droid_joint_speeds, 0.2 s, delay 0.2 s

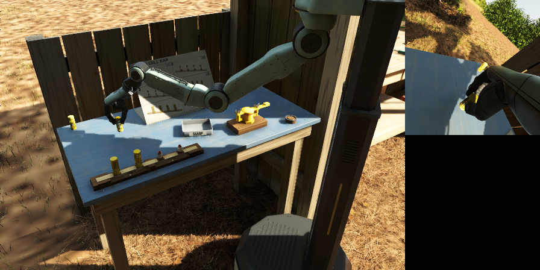R joints -9 46 65 1 -73 -2, 844 139 925, 1 0 -100, 98 18 1, 17, tips 19 36 148, 31 71 150, 8 73 150, -14 50 68. Torso joints 606. Base. Camera -4 1171 1641, 33 -78 -53, -93 -38 -2

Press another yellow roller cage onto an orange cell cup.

[-0.17, -0.35, 0.84, 0.01, -0.50, -0.04, 0.98, 0.000, 0.000, 0.000, 0.000, 0.000, 0.000, 0.000, 0.000, 0.000, 0.000, 0.000, 0.000, 0.000, 0.000, 0.000, 0.00]
